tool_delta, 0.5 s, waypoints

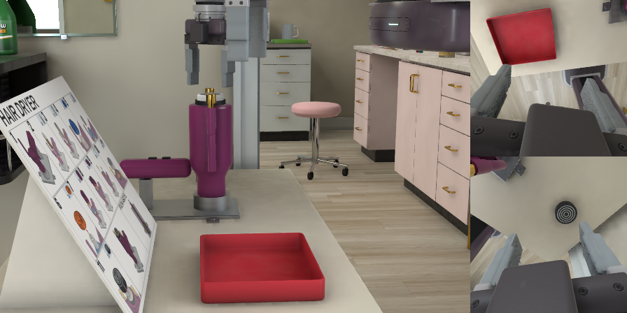R -52 129 1434, -1 100 0, -82 -1 57, 78. L 18 50 1018, -1 100 0, 28 0 96, 94. Base. Camera 361, 0 20 98, 100 0 0

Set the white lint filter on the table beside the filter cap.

R586438454501500500500 L499500500499500500500 B500500500
